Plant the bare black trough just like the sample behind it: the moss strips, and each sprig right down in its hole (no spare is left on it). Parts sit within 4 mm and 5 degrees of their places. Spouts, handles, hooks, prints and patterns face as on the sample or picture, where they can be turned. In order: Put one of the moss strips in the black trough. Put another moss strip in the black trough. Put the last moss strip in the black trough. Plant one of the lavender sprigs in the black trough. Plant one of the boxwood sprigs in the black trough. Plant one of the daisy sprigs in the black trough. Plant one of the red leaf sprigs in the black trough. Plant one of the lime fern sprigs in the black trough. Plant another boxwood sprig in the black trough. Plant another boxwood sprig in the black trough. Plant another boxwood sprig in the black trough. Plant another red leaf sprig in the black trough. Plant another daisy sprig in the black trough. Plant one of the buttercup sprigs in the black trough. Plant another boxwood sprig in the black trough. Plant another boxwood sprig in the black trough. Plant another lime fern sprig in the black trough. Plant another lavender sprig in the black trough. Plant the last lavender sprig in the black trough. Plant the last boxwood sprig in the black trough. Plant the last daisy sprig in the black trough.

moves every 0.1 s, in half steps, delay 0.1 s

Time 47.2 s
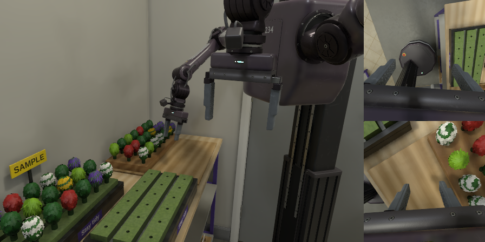C516 R487598528481597483426497567056e549486577 L525534369500600500413500549110e585457327

R498496607495518504500e547482500
R497498605493518505500
R497498605494518506500
R498496607496516506500
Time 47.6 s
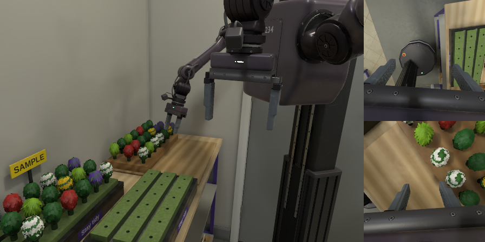C516 R486598552475595481435498576056e559482577 L525534369500600500413500549110e585457327

R498496607495516504500
R497498605495518504500
R497498605496518506500
R497496605497512503500e488512502
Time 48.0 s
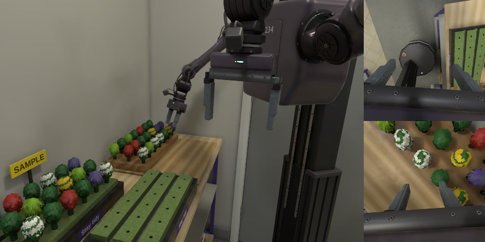C516 R485598576469593481446499584056e561481577 L525534369500600500413500549110e585457327

R499496604499508503500e482518502
R499498604
R500502602
R499510581500500500500
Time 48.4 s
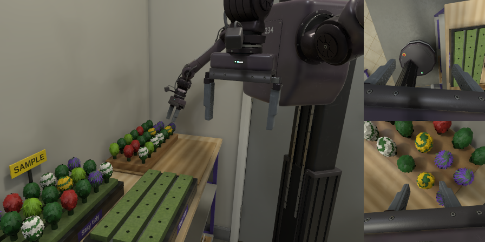C516 R484598600466592481451500587056e557484577 L525534369500600500413500549110e585457327

R501520557
R500514530
hold
R502498499
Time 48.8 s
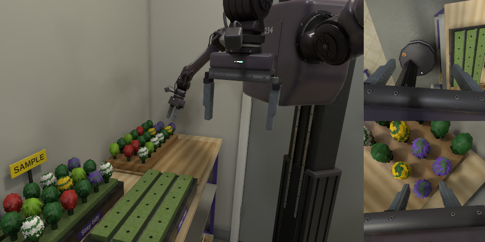C516 R484601613466592481451500587056e548489577 L524534369500600500413500549110e585457327

hold
R504498499500500500506
R508514493
R512532487
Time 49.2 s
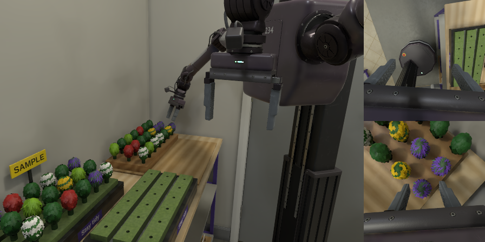C516 R484601613466592481451500587056e548489577 L525534369500600500413500549110e585457327

R509546490
R507552495
R501546497503500501500
R502538499
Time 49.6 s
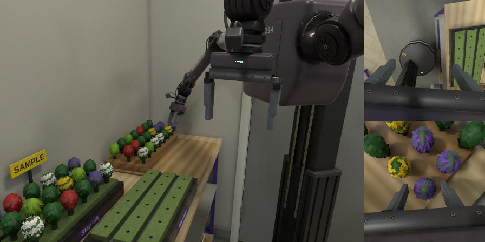C516 R486611612466592481451500587062e543493577 L525534369500600500413500549110e585457327

R504522499
hold
hold
hold
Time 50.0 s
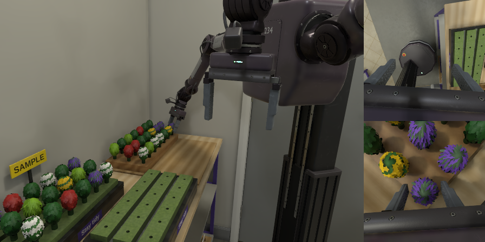C516 R485617612466592482451499587062e537496575 L524534369500600500413500549110e585457327

hold
hold
hold
R501496496
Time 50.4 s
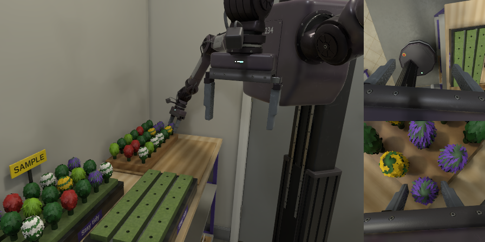C516 R486616612466592482451499587062e537496575 L525534369500600500413500549110e585457327

hold
hold
hold
hold
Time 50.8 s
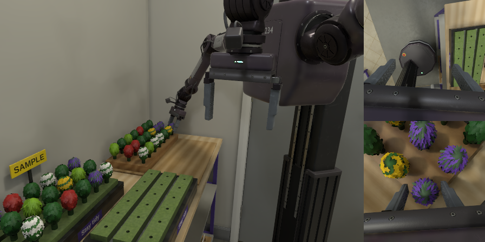C516 R485616612466592482451499587062e538495575 L525534369500600500413500549110e585457327

R504498499500500500469
hold
hold
R501496497
hold
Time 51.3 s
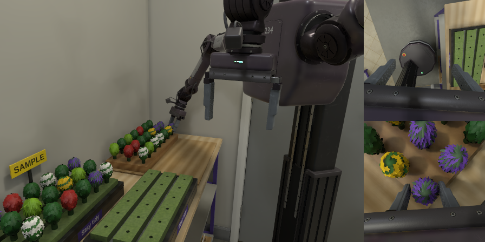C516 R486616612466592482451499587046e538496575 L525534369500600500413500549110e585457327

hold
R502488499
R504466499
R503444497
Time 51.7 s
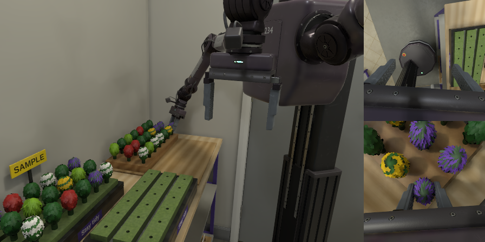C516 R485615612466592482451499587036e539495575 L524534369500600500413500549110e585457327

R502418495498500501500
R500400489498500501493
R497398467500500500504
R491408444
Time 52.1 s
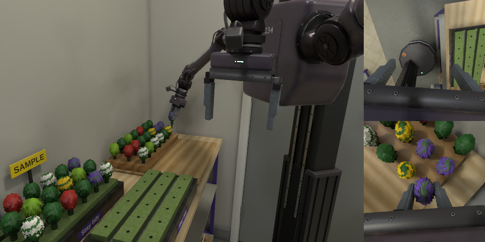C516 R485599611466592482452499587036e553487577 L525534369500600500413500549110e585457327

R485428422
R484450406
R482468396
R483480393
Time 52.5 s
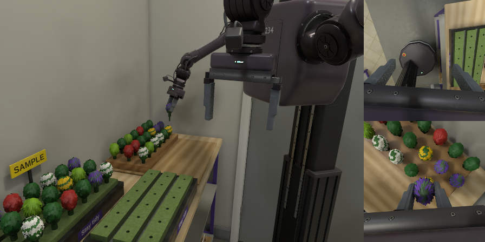C516 R482583595466592482451499587035e564479576 L525534369500600500413500549110e585457327

R483492392
R483498392
R480500390
R481504392
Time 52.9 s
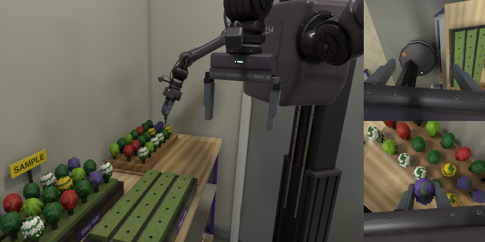C516 R478581568466592482451499587035e567478576 L525534369500600500413500549110e585457327

R483506392
R483506392
R485506391
R483506392
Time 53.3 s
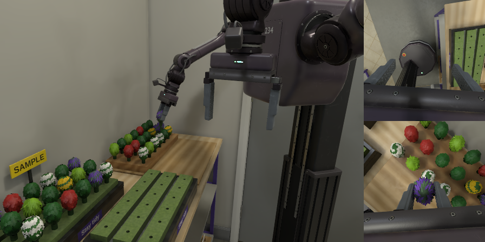C516 R474582547466592482451499587035e560481577 L525534369500600500413500549110e585457327

R483506392
R483506393
R483506393
R483506393
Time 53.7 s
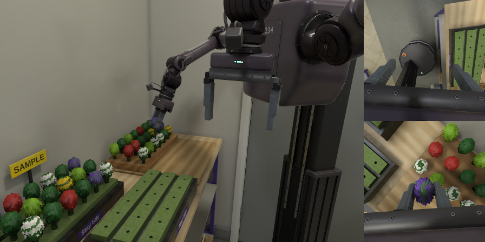C516 R469584524466592482451499587035e547487577 L525534369500600500413500549110e585457327

R483506392500502500500
R483506392
R483506392e401538454
R483506392e402536444
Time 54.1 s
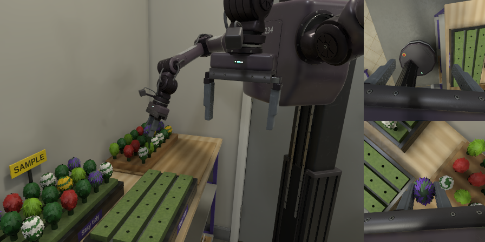C516 R465586497466592482452500588035e527496572 L525534369500600500413500549110e585457327

R482504394
R483506393
R483506393
R485506393
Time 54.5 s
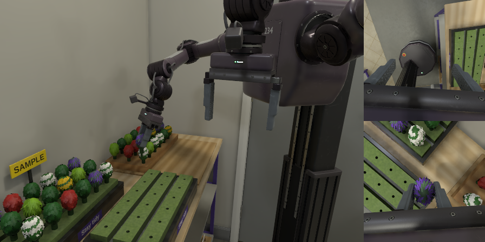C516 R460588473466592482452499588035e507504557 L525534369500600500413500549110e585457327

R483504393e434524404
R483506393e441518400
R483506393e451516397
R483506393e461516395
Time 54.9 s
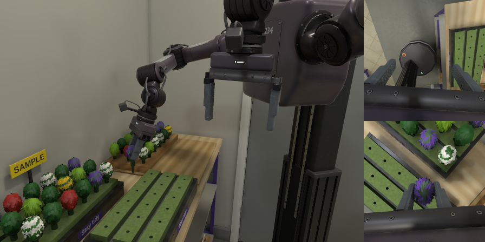C516 R456590449466592482452499588035e492509537 L525534369500600500413500549110e585457327

R483504393e471514394
R484506395e480512395
R484506395e488510394
R484506395e495506391
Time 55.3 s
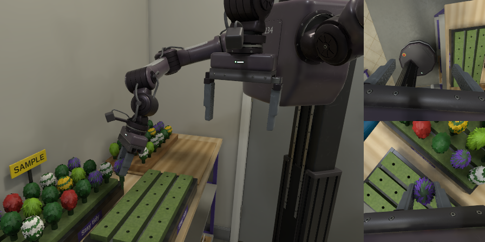C516 R452592425466592482452499588035e485512513 L525534369500600500413500549110e585457327

R484506395e505504388
R484510402e514502389
R488518424
R491524450498500501500
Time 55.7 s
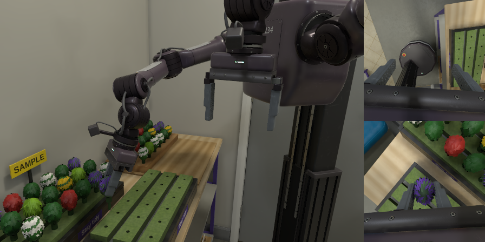C516 R448594402466592482452499588035e486513489 L525534368500600500413500549110e585457327

R496516478
R499504496
hold
hold
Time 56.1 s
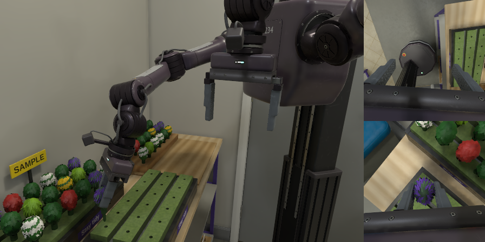C516 R446597397466592482452500588035e489515481 L525534369500600500413500549110e585457327

R503498503
hold
R503502503
R504512505
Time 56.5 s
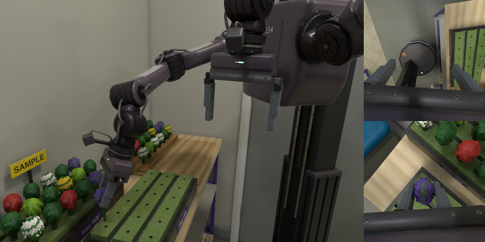C516 R447597397466592482452500588035e489515481 L525534368500600500413500549110e585457327

R504520505
R502522506
R501524504
R501524504
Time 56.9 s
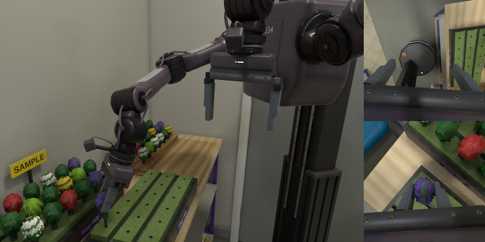C516 R447602398466592482452500588035e489517481 L525534369500600500413500549110e585457327

R503524503
R501526502
R501526502
R501522502
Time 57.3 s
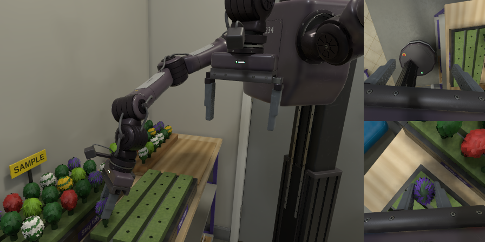C516 R447606398466592482452499588035e491519480 L525534369500600500413500549110e585457327

R501518502
hold
R503506503
hold
hold
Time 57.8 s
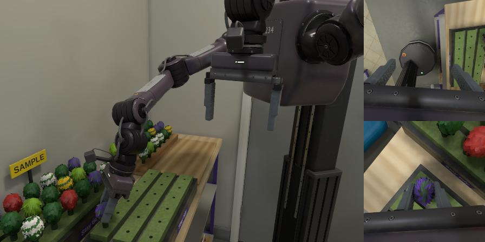C516 R447609398465592482452499588035e492520479 L525534369500600500413500549110e585457327

R501498502500500500500
hold
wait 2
R503498503500500500527
hold
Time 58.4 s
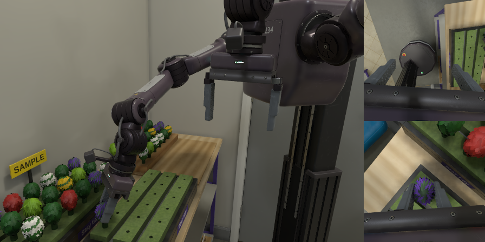C516 R446609398465592482452499588035e492520479 L525534368500600500413500549110e585457327

hold
hold
hold
hold
hold
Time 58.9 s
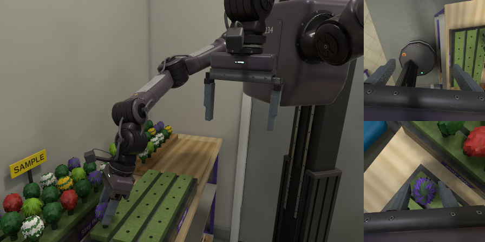C516 R447609398465592482452499588059e492520479 L525534368500600500413500549110e585457327

R501482504
R503458503
R502432506
R502412512499500498500
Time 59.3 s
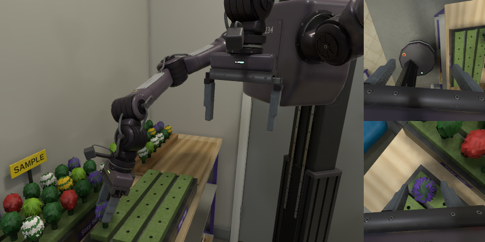C516 R447605398465592482453499588062e490519480 L525534368500600500413500549110e585457327

R496416537
R492442573e477476567
R488470598e481482590
R489490606
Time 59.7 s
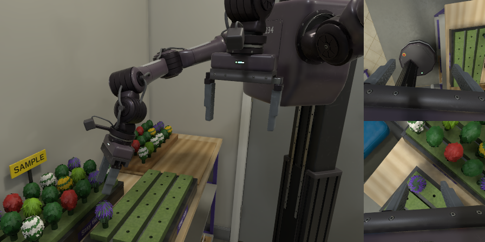C516 R446588406466592482452500588062e486513491 L525534368500600500413500549110e585457327

R489500606
R488506604
R487508602
R488508604e516490588
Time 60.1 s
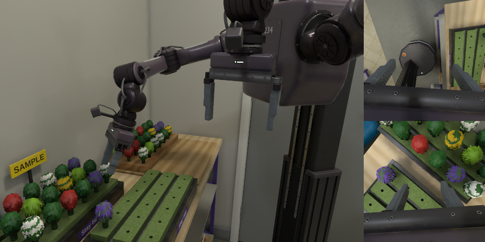C516 R443588429466592482453500588062e485512513 L525534369500600500413500549110e585457327

R487508607
R487508607
R489510606500498500500
R488506604
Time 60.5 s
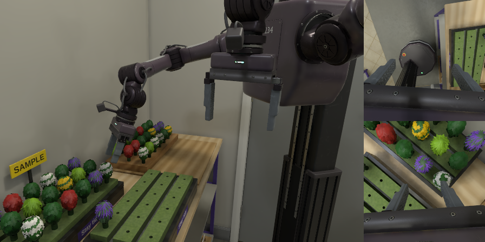C516 R440590452466592482452500588062e490510532 L525534369500600500413500549110e585457327

R488508604
R488508604e535480558
R488508604
R487506602
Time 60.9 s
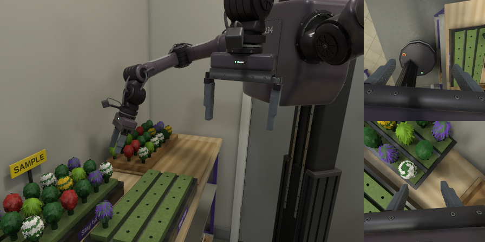C516 R437592475466592482452500588062e499507548 L525534369500600500413500549110e585457327

R488508604
R488506604
R488508604
R487508602
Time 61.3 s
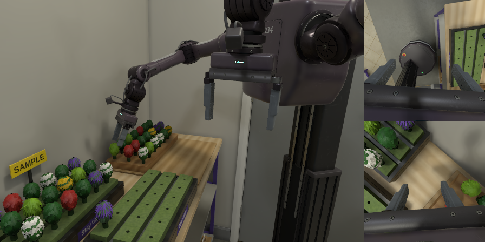C516 R433594498466592481452500588062e509504559 L525534369500600500413500549110e585457327

R488508604
R487506602
R489508601
R489512600
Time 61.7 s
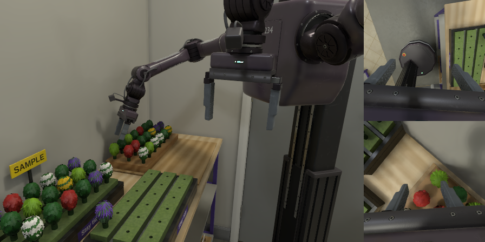C516 R431595518466592481452500588062e515502564 L525534369500600500413500549110e585457327

R491516582
R495522557e497500497
R499520532
hold
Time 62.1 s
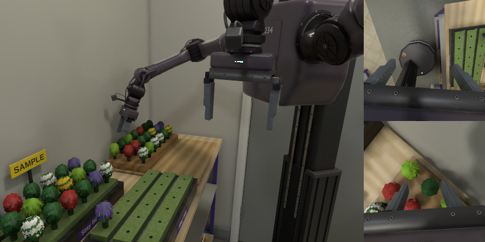C516 R428599538466592481452500588062e517502566 L525534369500600500413500549110e585457327

hold
hold
hold
hold
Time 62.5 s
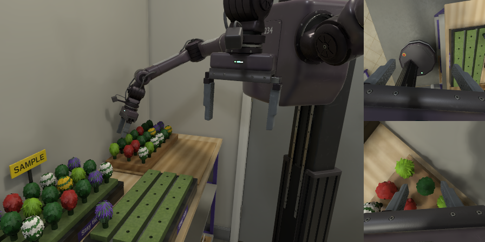C516 R428601540466592481452500588062e517502565 L525534369500600500413500549110e585457327

R500518500
R497540499
R497552499
R499552498
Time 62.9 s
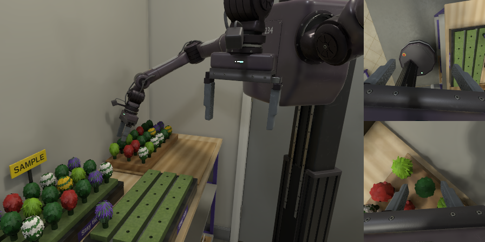C516 R427607540466592481452500588062e515504564 L525534369500600500413500549110e585457327

R502544499
R504532499
R504516499
R504504499
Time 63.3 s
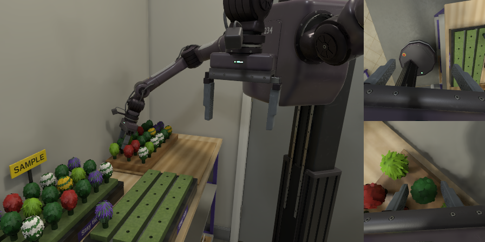C516 R427616540467592481452500588062e512508561 L525534369500600500413500549110e585457327

hold
hold
R502496499500500500472
hold
hold
R502498499
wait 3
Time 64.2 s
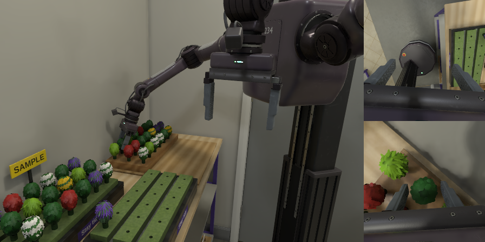C516 R427617541466592481452500588062e512509560 L525534369500600500413500549110e585457327

hold
hold
hold
R502492499
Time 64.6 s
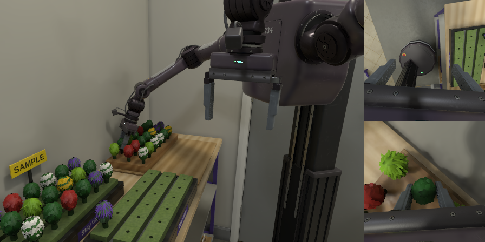C516 R427617541466592481452500588040e512509560 L525534369500600500413500549110e585457327

R502466499
R503436497
R504412488500500500495
R508402476
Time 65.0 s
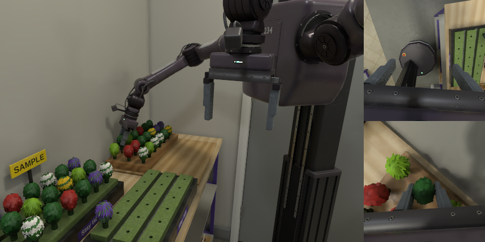C516 R427612541466592481452500588037e514506563 L524534369500600500413500549110e585457327

R515410448
R521430421
R523452405e492490496
R525470398e484494491
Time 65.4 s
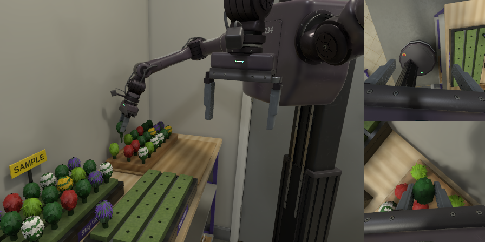C516 R430591530466592482452500588036e519500567 L525534369500600500413500549110e585457327

R528486393
R530494392
R530498392
R528502393
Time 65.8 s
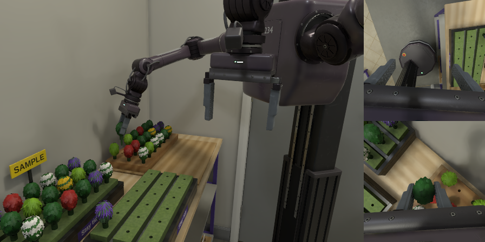C516 R435587507467592482452500588036e514500564 L525534369500600500413500549110e585457327

R528504393
R528506393e451518452
R530506392e448516444
R528504393e450522437
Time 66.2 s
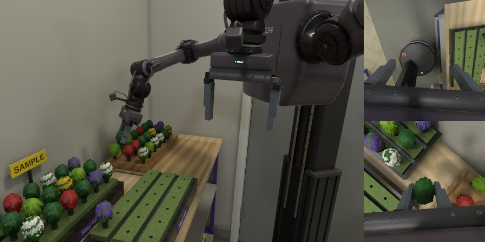C516 R441588483467592482452500588036e505504555 L525534369500600500413500549110e585457327

R530504392e453526432
R528504394e454522425
R528504394e456520418
R528506394e460518412
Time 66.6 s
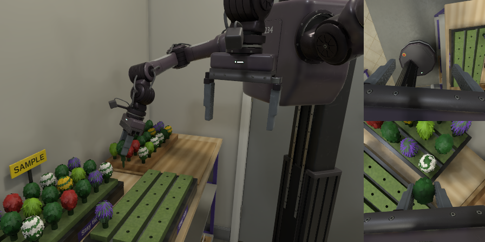C516 R447590459466592482452500588036e495509541 L525534369500600500413500549110e585457327

R528506394
R528504394
R528504394
R528504394
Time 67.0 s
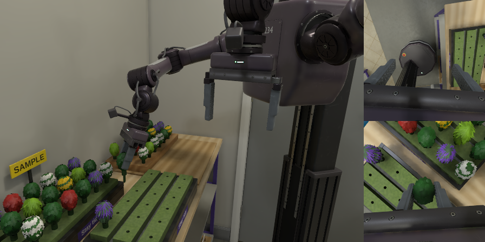C516 R452591435467592482452500588036e487513521 L525534369500600500413500549110e585457327

R529504396e494508394
R529506396e500504394
R527506397e511506392
R527510401e519508398
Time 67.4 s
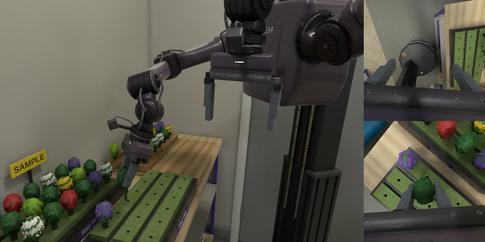C516 R458593411467592482452500588036e486516498 L525534368500600500413500549110e585457327

R522518424e521506421
R515522452
R508514480
hold
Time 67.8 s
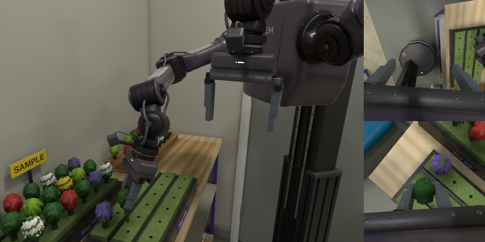C516 R463597394467592482452500588036e490517480 L525534368500600500413500549110e585457327

R501498504
hold
hold
hold
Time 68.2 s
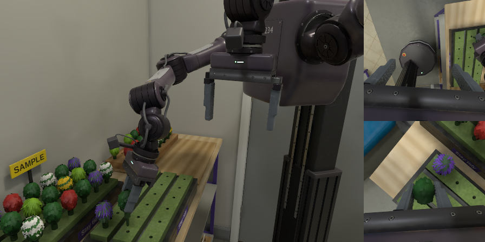C516 R463598393466592481452500588036e490518480 L525534369500600500413500549110e585457327

hold
R502500506
hold
hold
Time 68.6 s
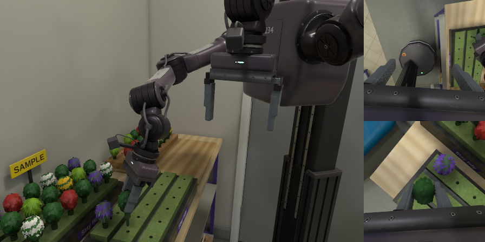C516 R463598393466592482452500588036e490518480 L525534368500600500413500549110e585457327

hold
hold
R501506502
R501516502
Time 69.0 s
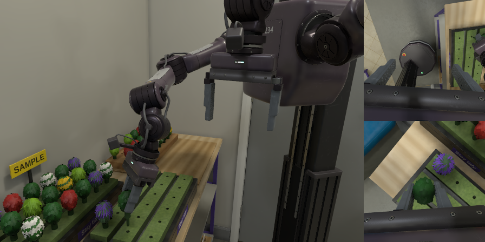C516 R463598393466592481452500588036e490518480 L525534368500600500413500549110e585457327

R501522504
R501524504
R501524502
R501522502
